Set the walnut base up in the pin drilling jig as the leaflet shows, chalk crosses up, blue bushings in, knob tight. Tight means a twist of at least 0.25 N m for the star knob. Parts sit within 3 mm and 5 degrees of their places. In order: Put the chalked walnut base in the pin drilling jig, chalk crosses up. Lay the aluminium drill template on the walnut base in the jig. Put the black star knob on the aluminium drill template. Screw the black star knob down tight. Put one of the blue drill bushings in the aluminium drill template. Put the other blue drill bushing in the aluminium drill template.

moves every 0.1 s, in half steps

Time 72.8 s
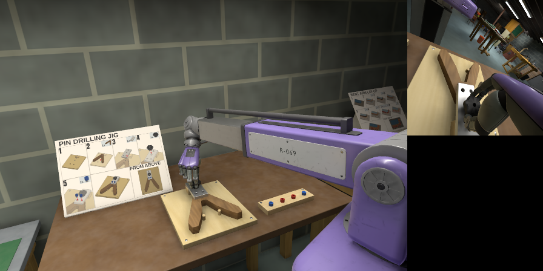C518 R485619461500600500481500402036t515521622i523571623m506571624r491531577l482532569e500566468

R504498501r500499496l502499496
Rt504536485i498477494m500475490r500499496l502500496
R504498501500522500500i497477494r500499496l501499496
R504498501503564499500r500499496l501499496
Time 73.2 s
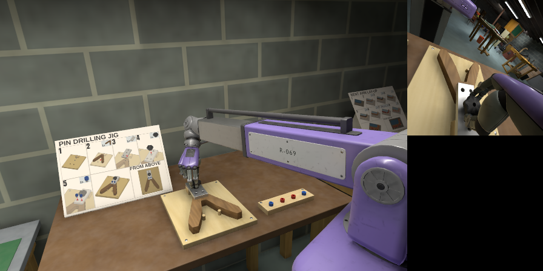C518 R485619461500600500481500402034t515522622i525570623m507571623r492530573l484531564e501566468

R504498501503600499500m497475490r500499496l500499496
R504498501500618500500r500499496
R504498501499624502500
R504498501501624503500t507536485r500499496l500500498
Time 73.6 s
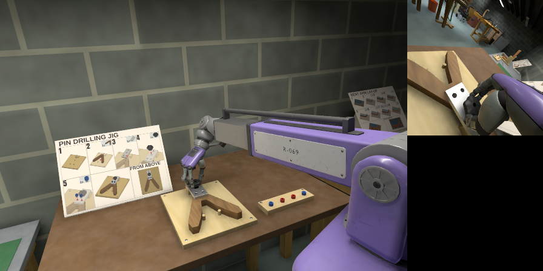C518 R485619461501600500420500440034t513522622i525570623m507571624r492528569l483530559e516566459

R504498501502624501500
R504498499502624501500
R506500500502624501500t507536485r500500497l500501499
R506500500502622501500
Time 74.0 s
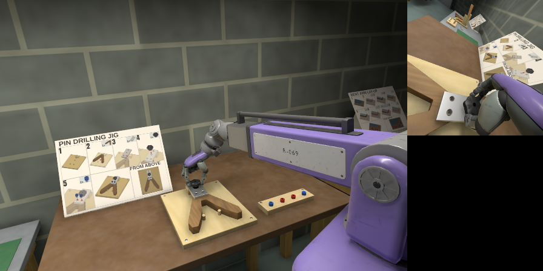C518 R484619461501600499401501517034t514522622i525570623m507571624r492528566l483530557e525565439

R504500499502624501500
R505500498502620501500
R503498497502618501500r500501498
R503498497501618498500
